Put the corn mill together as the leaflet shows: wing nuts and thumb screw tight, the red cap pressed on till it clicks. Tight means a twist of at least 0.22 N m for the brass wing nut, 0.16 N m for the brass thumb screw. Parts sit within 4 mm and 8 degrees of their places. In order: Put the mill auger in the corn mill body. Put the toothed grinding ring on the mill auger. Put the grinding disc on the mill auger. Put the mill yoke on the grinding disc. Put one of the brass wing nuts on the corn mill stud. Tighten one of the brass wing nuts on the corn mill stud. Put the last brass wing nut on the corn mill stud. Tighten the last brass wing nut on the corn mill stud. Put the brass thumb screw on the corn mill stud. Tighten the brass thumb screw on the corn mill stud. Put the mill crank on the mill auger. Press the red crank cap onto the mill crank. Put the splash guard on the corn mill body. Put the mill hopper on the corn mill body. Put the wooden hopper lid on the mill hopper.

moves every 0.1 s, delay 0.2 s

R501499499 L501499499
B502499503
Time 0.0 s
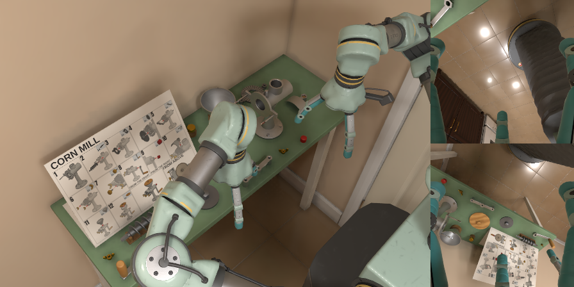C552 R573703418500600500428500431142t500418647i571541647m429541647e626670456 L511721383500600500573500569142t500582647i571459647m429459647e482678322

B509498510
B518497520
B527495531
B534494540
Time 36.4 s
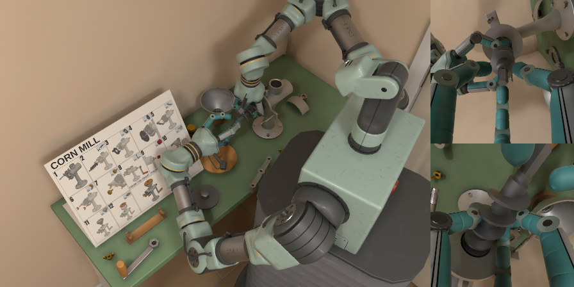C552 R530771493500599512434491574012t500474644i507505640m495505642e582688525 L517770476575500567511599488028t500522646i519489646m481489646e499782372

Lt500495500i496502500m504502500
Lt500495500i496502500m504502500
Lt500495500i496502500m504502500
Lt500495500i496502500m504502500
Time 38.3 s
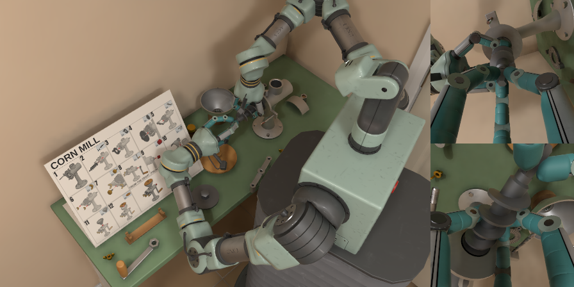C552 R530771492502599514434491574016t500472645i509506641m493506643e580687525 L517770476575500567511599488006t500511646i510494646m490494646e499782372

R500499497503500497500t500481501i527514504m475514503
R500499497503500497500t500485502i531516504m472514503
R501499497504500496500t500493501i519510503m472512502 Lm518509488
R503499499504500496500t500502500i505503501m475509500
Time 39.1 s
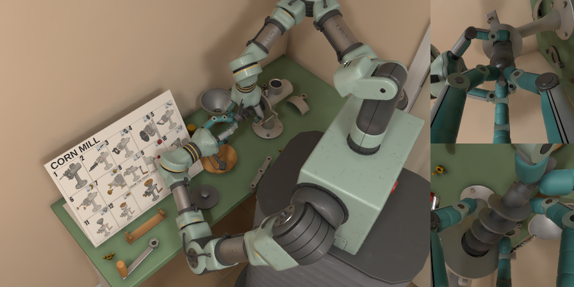C552 R529772491509597521432491572067t500457646i537521646m469523645e572685521 L517770476574500567512599488006t500511646i510494646m490494646e499782372

R504498501502502498500m480502500
hold
R505498501m483499500
R504498501m486497500
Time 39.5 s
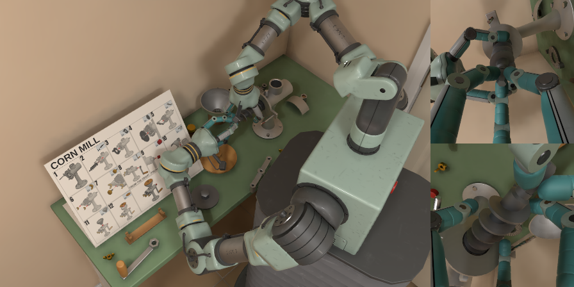C552 R529771491513596524431491572072t500458646i537521646m462527646e569684519 L517770476574500567512599488006t500511646i510494646m491494646e499782372

R503498500m487495500
R503498499m488494500 Li482509489
R502498498m489492500
R502498497m491492500
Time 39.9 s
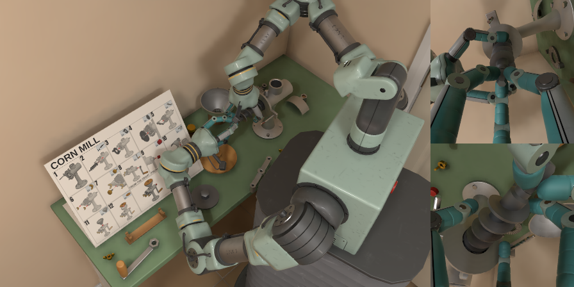C552 R529771491513596524431491572073t500458646i537521646m459527646e569684519 L517770476575500567512599488006t500511646i510494646m491494646e499782372

R502497497m493491500
R502496498m495491500
R502488498m497491500
R502480498m498492500
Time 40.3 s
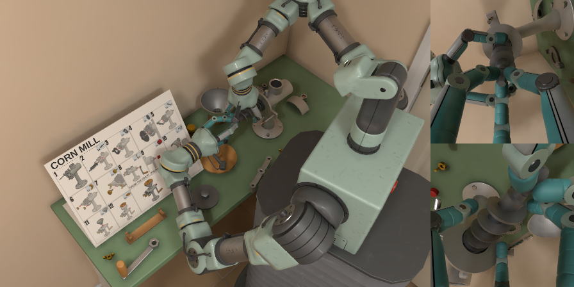C552 R528770490513596524431491572074t500458646i537521646m456524647e568683518 L517770476575500567511599488006t500511646i510494646m491494646e499782372

R503473498m499494500
R503471499m501497500
R508471499m505502500
R513471499m507505500
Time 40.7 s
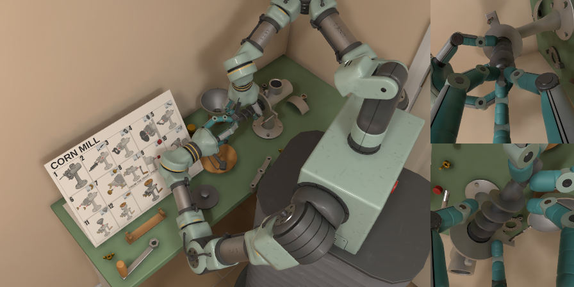C552 R529764489513596524432491573072t500458646i537521646m456515647e570678518 L517770476575500567511599488006t500511646i510494646m491494646e499782372

R518473499
R519476498m504503499
R514484498
R507492499m501501500
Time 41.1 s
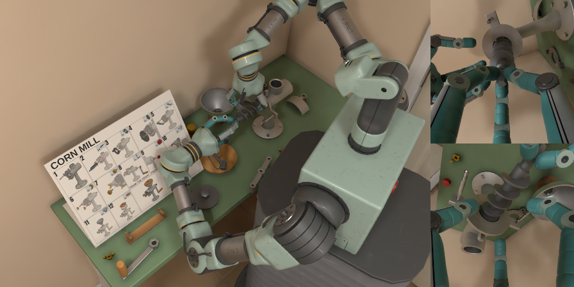C552 R533754489513596524432491573069t500458646i537521646m462520647e577672518 L517770476575500567511599488006t500511646i510494646m491494646e499782372

hold
Lt500485492i482508489
hold
R501497498 L501498499
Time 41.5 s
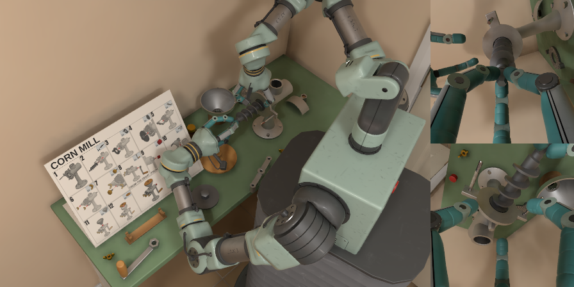C552 R536751489513596524432491573069t500458646i537521646m464521647e578671518 L517770476575500567511599488006t500511646i510494646m491494646e499782372

R501487497 L504498501503500502500
R500475495 L506498503505500504500
R496467489499503502500 L509499505507499505500
R493466482497506503500 L509499505507499506500
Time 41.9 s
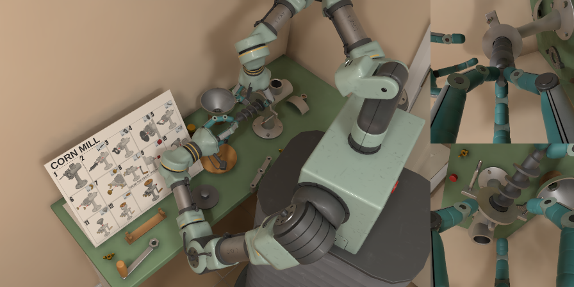C552 R536749489513596524432491573069t500458646i537521646m464521647e579669518 L518770477575499567510599489006t500510646i510494646m490493646e500782373

R488470472495510505500 L510499506507499506500
R485475465494512506500 L509498506507499505500
R482478460493514507500 L509498506505499504500
R482479459493514507500 L508499505504500503500
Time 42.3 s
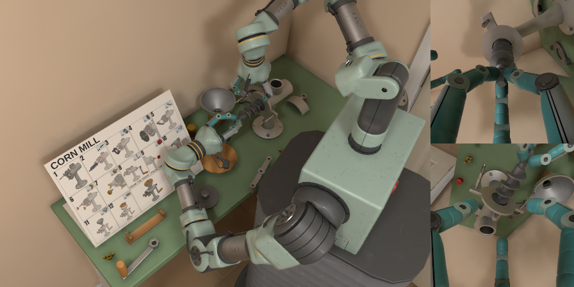C552 R533738482511598519439491579069t500458646i537521646m464521647e578664515 L520770479574499567503600498006t500510646i509494646m490493646e502782375

R482479458493515506500 L509498505502500502500
R483480459493515506500 L509498506
R484481460492514505500 L509498506
R485482464493512505500 L509498506
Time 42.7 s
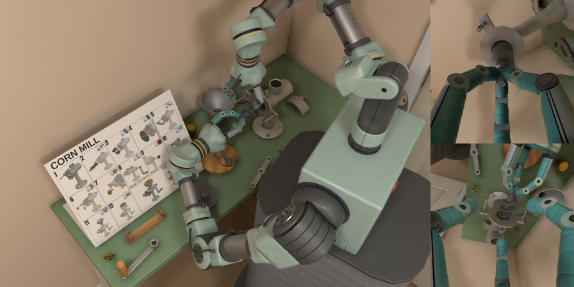C552 R525731468505599510454494589069t500458646i537521646m464521647e571663511 L523770481574499567500600502006t500510646i509494646m490493646e503783376

R489486472494509503500 L508499506m518509488
R492490480496507502500 L509498506
L509499506
R499497495 L509498506
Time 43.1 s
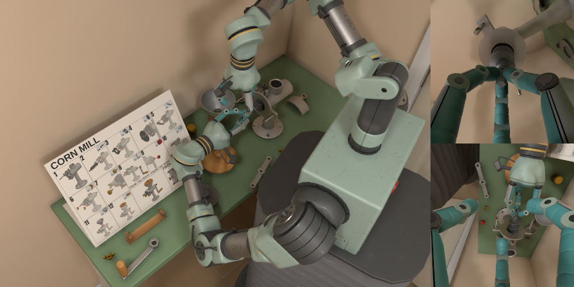C552 R520726456501600501468499595069t500458646i537521646m464521647e566662507 L526770484574499568500600502006t500510646i510494646m490493646e505783378

L506499504
L503498502
hold
hold
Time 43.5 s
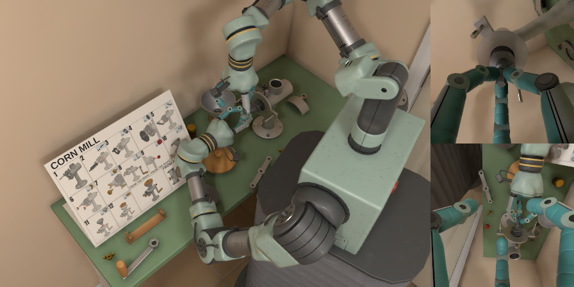C552 R519725454500600500470500595069t500458646i537521646m464521647e565662507 L528770486574499568500600502006t500510646i510494646m490493646e506783380

hold
L502498500
L504498501
L505498503
L507498504
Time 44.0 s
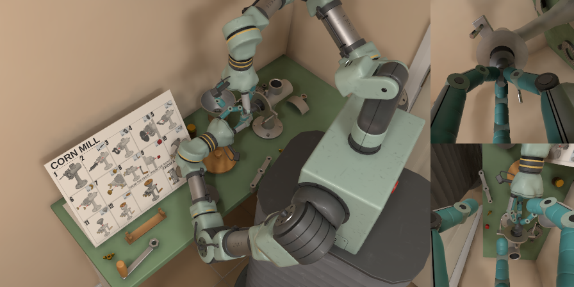C552 R519725454500600500470500595069t500458646i537521646m464521647e565662507 L529770486574499568500600502006t500510646i510494646m490493646e506783380

L508498505
L507498504
L506498504
L506498503i482508490m518508489
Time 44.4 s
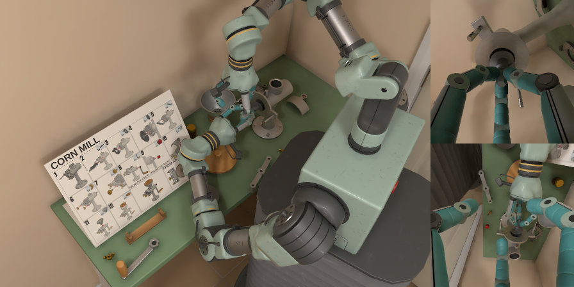C552 R519725455500600500470500595069t500458646i537521646m464521647e565662507 L531770488574499568500600502006t500510646i510494646m490493646e507783381

L506498503
L506498503
L506498504
L508498505
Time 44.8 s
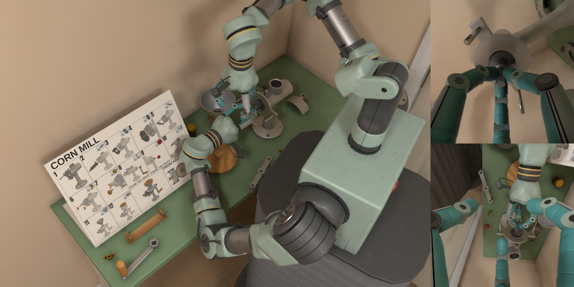C552 R519725454500600500470500595069t500458646i537521646m464521647e565662507 L532770489574499568500600502006t500510646i510493646m491493646e508783383

L508498505
L507498504
L506498503
L505499503
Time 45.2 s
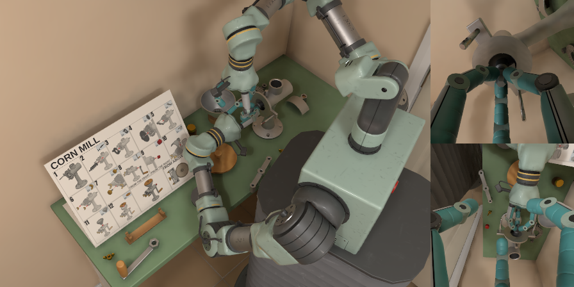C552 R519725455500600500470500595069t500458646i537521646m464521647e565662507 L535770491574499568500600502006t500510646i510493646m491493646e509783384

L505499503
L506498504
L506498504
hold
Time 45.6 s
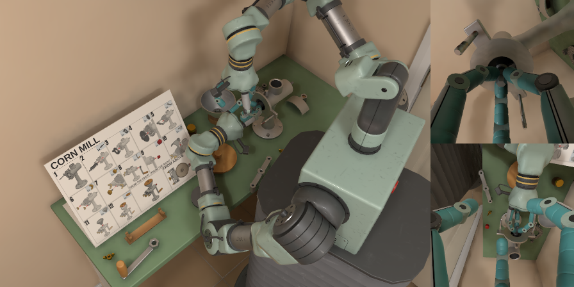C552 R519725454500600500470500595069t500458646i537521646m464521647e565662507 L536770493574499568500600502006t500510646i510493646m491493646e510783386

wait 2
Li483507490
L504497501t500493497i491504496m509504496
Lt500501500i500500501m500500501
L503497501t500502500i501499500m499499500
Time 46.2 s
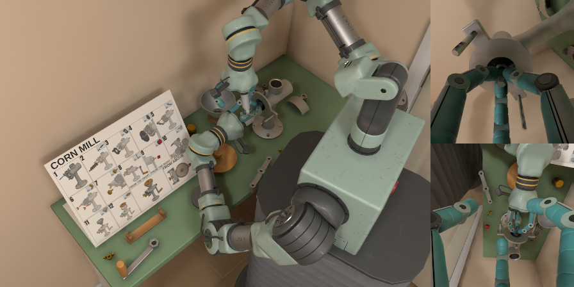C552 R519725454501600500470500595069t500458646i537521646m464521647e565662507 L536770493573499568500600502007t500510646i510493646m491493646e510783386

L502498499t500502500i502498500m498498500
L492498491t500502499i503498499m497498499e497501495
L482499481t500508500i508496500m492496500
L474498473t500519499i514493500m485493500
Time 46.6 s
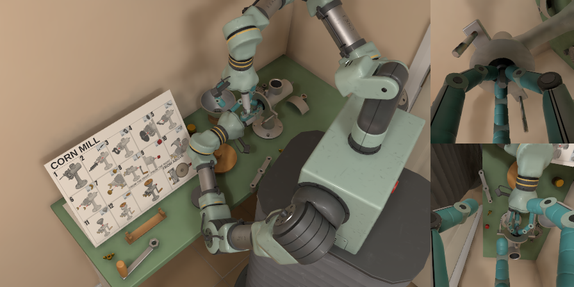C552 R520725455500600500470500595069t500458646i537521646m464521647e565662507 L536770493574499567500600502013t500514647i512492646m488491646e510783386

L473497470501500503500t500523500i519490501m481490501
L476494470506501513500t500516500m485493500
L481492471511502524500t500507500
L484490472515504532500
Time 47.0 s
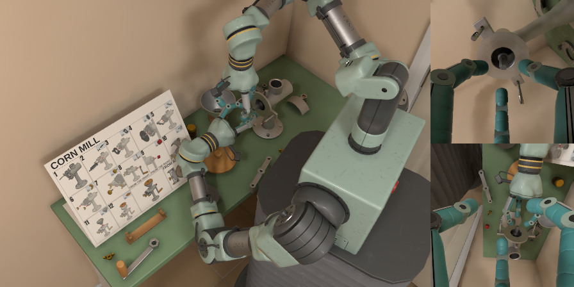C552 R519725454500600500470500595069t500458646i537521646m464521647e565663507 L527769483574501568495600504054t500537646i529483647m471482647e504783377

L485489471516505534500
L485489471516506534500
L486489470516508533500
L486488471516510533500e471477482
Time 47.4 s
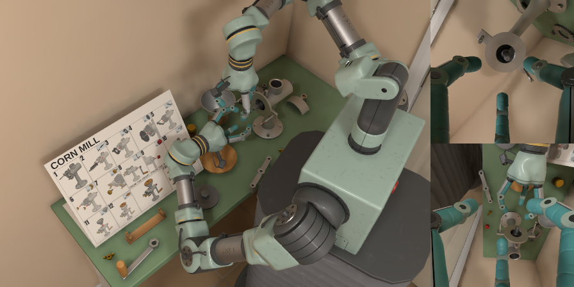C552 R519725454500600500470500595069t500458646i537521646m464521647e565663507 L521767473573518566458588523060t500538646i533481647m467481646e492777369

L486488471515511533500
L486488471515512533500
L486488471515514532500
L486488471514516531500
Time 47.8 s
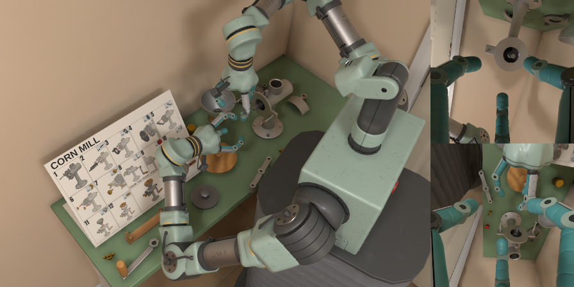C552 R519725454500600500470500595069t500458646i537521646m464521647e565662507 L515764463570535562432558545060t500538646i533481647m467481646e482769362

L486488472514517531500
L485488472513518530500
L486488472513519530500
L486489471512521529500
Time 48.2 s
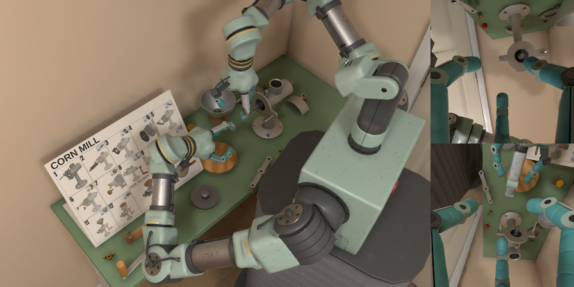C552 R519725454501600500470500595069t500458646i537521646m464521647e565662507 L510760453566551556428520567060t500538646i533481647m467481646e472758355

L486489471512522529500
L486489472511523528500
L486488472510524527500
L487488472509526526500
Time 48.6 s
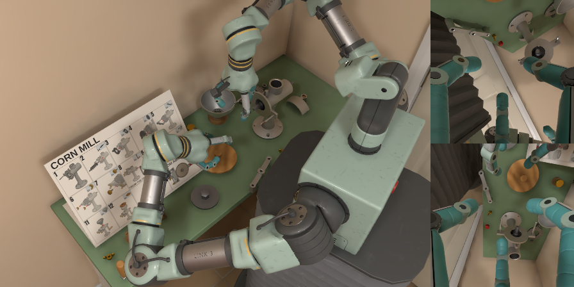C552 R519725454500600500470500595069t500458646i537521646m464521647e565662507 L504757442558566548447485584060t500538646i533481647m467481646e465745349

L487488472509527525500
L487489472508528524500
L486489472507529524500
L487489472506530523500
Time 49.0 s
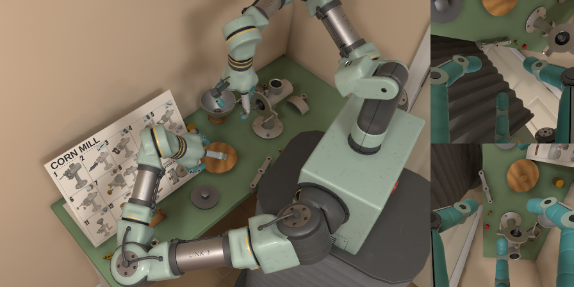C552 R519725454501600500470500595069t500458646i537521646m464521647e565662507 L498754432550578539484464592060t500538646i533481647m467481646e461733344

L487489472506531522500
L487489473505532521500
L487489473504532520500
L486489472502533519500
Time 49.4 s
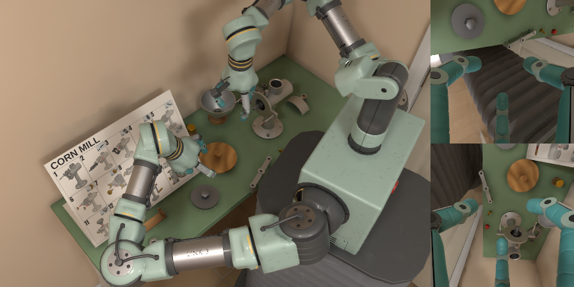C552 R519725454501600500470500595069t500458646i537521646m464521647e565662507 L493751422539587528529459586060t500538646i533481647m467481646e459721340

L487489472501533518500
L487489473500533516500
L489490475499531515500
L491492480499525511500
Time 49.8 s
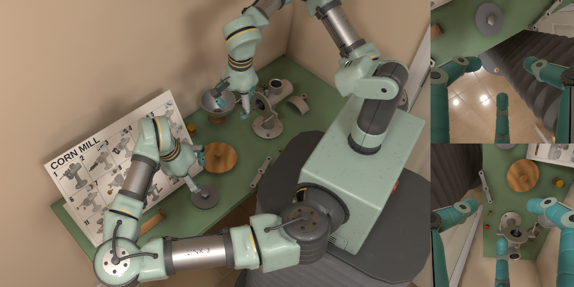C552 R519725454501600500470500595069t500458646i537521646m464521647e565662507 L487747412528595517569468565060t500538646i533481647m467481646e458710335

L494493485499519508500
L496495491499513505500
L498496494499509504500
L499497495499506503500
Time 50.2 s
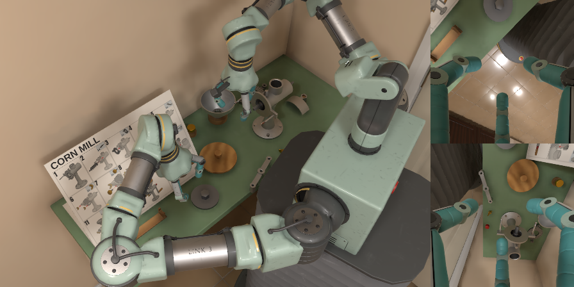C552 R519725454501600500470500595069t500458646i537521646m464521647e565662507 L483745405520597509587478544060t500538646i533481647m467481646e459703333

L499497495499506503500
L499497495499506502500
L499497495499506502500
hold
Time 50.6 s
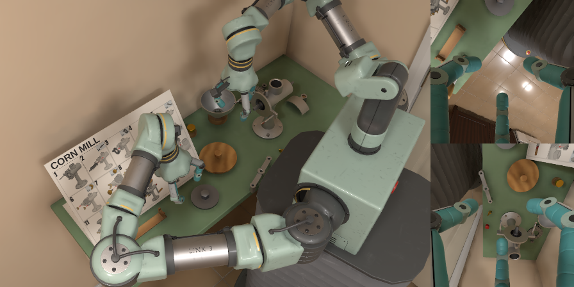C552 R519725454501600500470500595069t500458646i537521646m464521647e565662507 L482745404517598507591481537060t500538646i533481647m467481646e459701332

L500498499500502501500
hold
hold
L502499500
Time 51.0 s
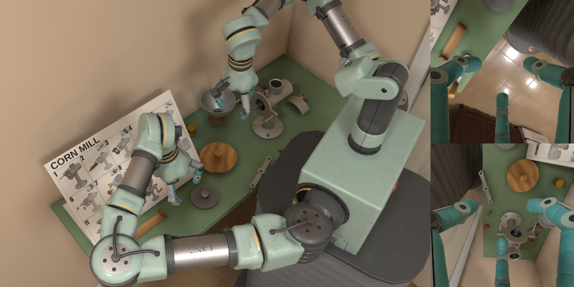C552 R519725454501600500470500595069t500458646i537521646m464521647e565662507 L482744403517598506592482534060t500538646i533481647m467481646e459700332

hold
Lt500511502i510495501m490494502
Lt500537501i531482500m469482501
Lt500555490i550471489m452472491
Lt500554480i549472481m453473483
Lt500533482i533481481m466480481
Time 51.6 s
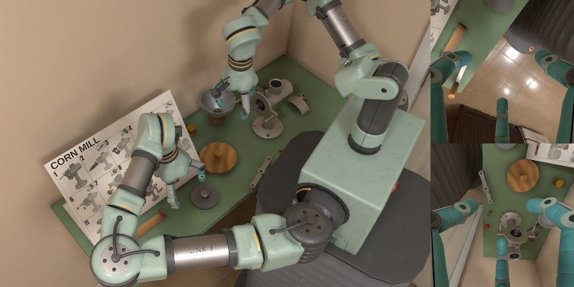C552 R519725454501600500470500595069t500458646i537521646m464521647e565662507 L482745403517598506592482534129t500575647i562464648m438464648e459700332

Lt500516489
hold
Lt500505495
Lt500500498m500500499
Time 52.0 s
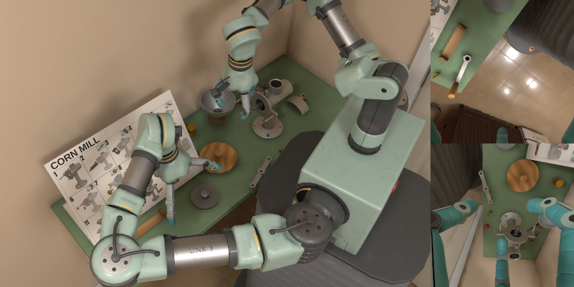C552 R519725454501600500470500595069t500458646i537521646m464521647e565662507 L482745403517598506592482534142t500609629i594446630m405445629e459700332

Lt500500499
hold
B500500496
B500501488
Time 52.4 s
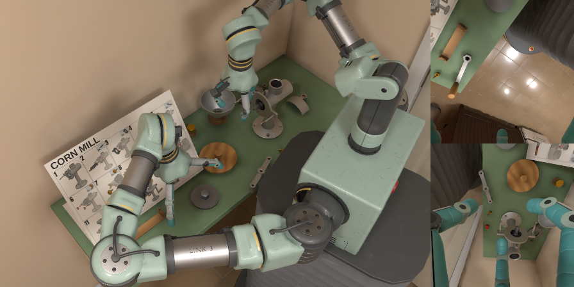C552 R519725454501600500470500595069t500458646i537521646m464521647e565662507 L482745403517598506592482534142t500609627i594446630m406445629e459700332

B499501479
B499501470
B499502462
B499502453
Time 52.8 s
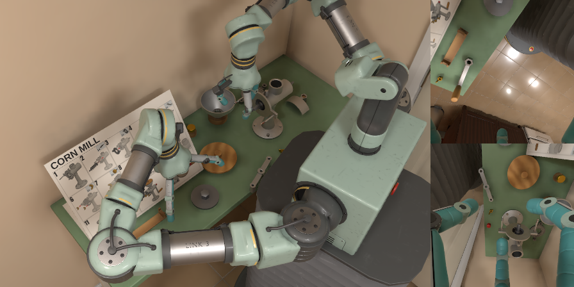C552 R522725457501600500475500597069t500458646i537521646m464521647e572662507 L483745408517598505594482529142t500609627i594446630m406446630e456700339

B498502446
B498503439
L502498500 B498504433
B498504427
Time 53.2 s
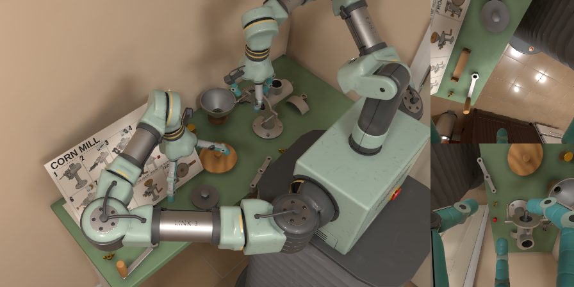C552 R533725465501600500490500599069t500458646i537521646m464521647e589662507 L487745422517598502597482515142t500609627i594446630m406446630e450700357

B498503423
B498503419
B498504416
R502499500500500501500 B497504414
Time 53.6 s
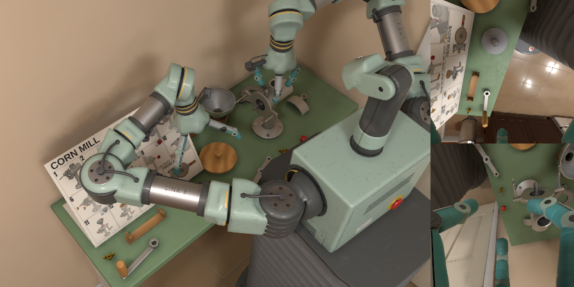C552 R551725473501600500512500599069t500458646i537521646m464521647e614662502 L496744441518598499598482493142t500609627i594446630m406446630e446700386

B497504413
B497504413
B498505413
B498504415
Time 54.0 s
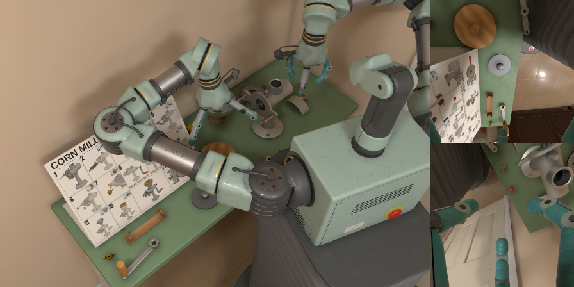C552 R572725478500600500536500593069t500458646i537521646m464521647e642663490 L511744460517598494594482469142t500609627i594446630m406446630e450700419

B498504418
B498504422
B498504426
B498503431
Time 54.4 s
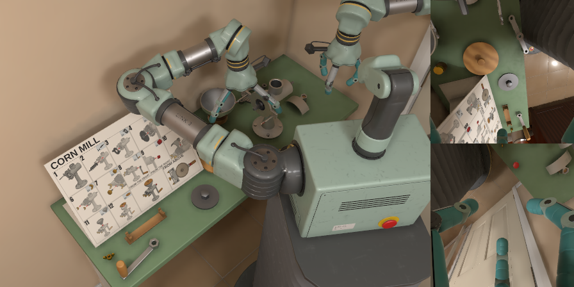C552 R593725477500600500557500582069t500458646i537521646m464521647e663663473 L530744475515598490584482448142t500609627i594446630m406446630e460700449

B498503438
B498502445
B498502452
B499502459
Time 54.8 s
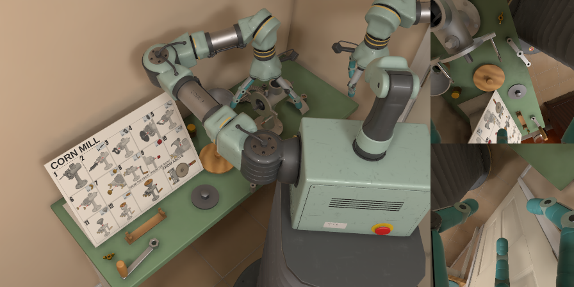C552 R609725473500600500571500571069t500458646i537521646m464521647e677663456 L546744482513598488573482434142t500609627i594446630m406446630e473700470

B499502467
B499501477
B500501486
hold
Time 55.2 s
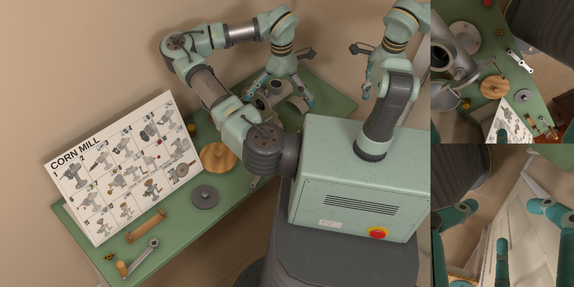C552 R617725470500600500577500563069t500458646i537521646m464521647e683663446 L555744485511598487566482427142t500609627i594446630m406446630e481700480

hold
hold
hold
hold
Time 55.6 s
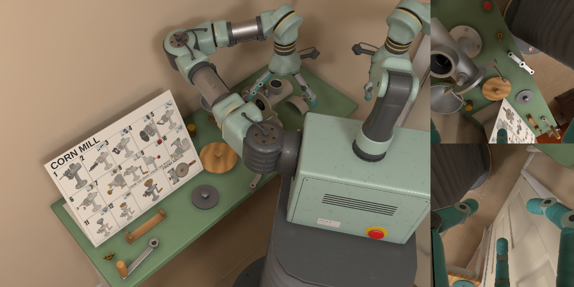C552 R618725469500600500578500563069t500458646i537521646m464521647e684663445 L556744485511598487565482426142t500609627i594446630m406446630e482700481

L499501510t500495504i495503503m505503503
L498503523t500488510i489507508m511507508
L496505537t500488509i489506508m511507508
L496506544t500498502i499501501m501501501
L495507549501501500500t500493504i490506506m510506506
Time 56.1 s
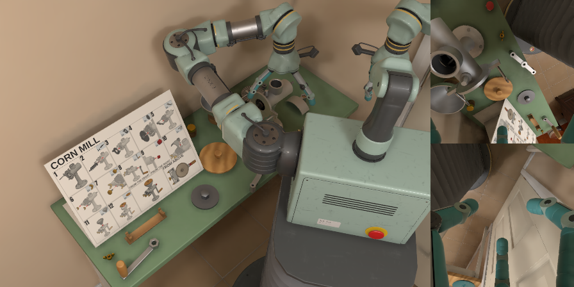C552 R618725469500600500578500563069t500458646i537521646m464521647e684663445 L556745490512598486565482426142t500601634i587450635m413450635e483700481

L495508550t500498502i497502503m503501503
L495508550t500496503
L495507550t500497502i495503503m505503503
L496507549t500485507i479512509m521512509
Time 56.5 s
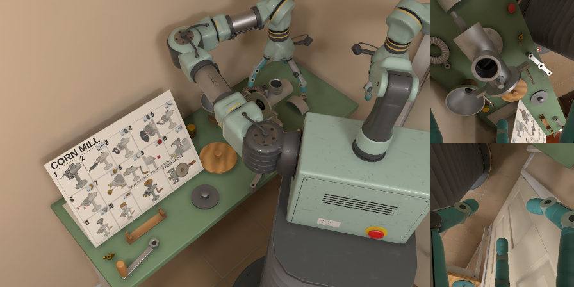C552 R618725469500600500578500563069t500458646i537521646m464521647e684663445 L554748508511598486565482426142t500595638i581454640m419454640e486700483

L495507549t500499501i501499499m499499499
L495507549
L495507550501501500500t500507497m489494494
L496510548
